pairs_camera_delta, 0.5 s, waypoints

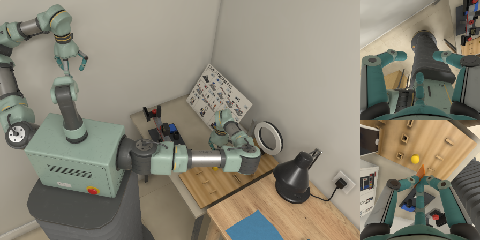R 183 155 1448, -5 68 73, -89 31 -34, 1, tips 0 -11 146, 7 4 145, -6 4 146. L -450 -201 1202, -6 69 72, 83 -37 42, 59, tips 0 38 139, 32 -19 139, -32 -19 139. Base. Camera 1340, 6 -68 -73

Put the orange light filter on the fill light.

R: position x=-118 y=-83 z=-12 rotation rx=-0.2 ry=+1.5 rz=+2.1 grip=-1 thumb thumb_x=+0 thumb_y=+9 thumb_z=-5 index index_x=-6 index_y=-7 index_z=-4 middle middle_x=+7 middle_y=-9 middle_z=-5 | L: position x=+0 y=+0 z=+0 rotation rx=+0.0 ry=+0.1 rz=+0.0 grip=+1 thumb thumb_x=+0 thumb_y=+0 thumb_z=+0 index index_x=+0 index_y=+0 index_z=+0 middle middle_x=+0 middle_y=+0 middle_z=+0 | base forward=+0 left=+0 turn_left=+0.0
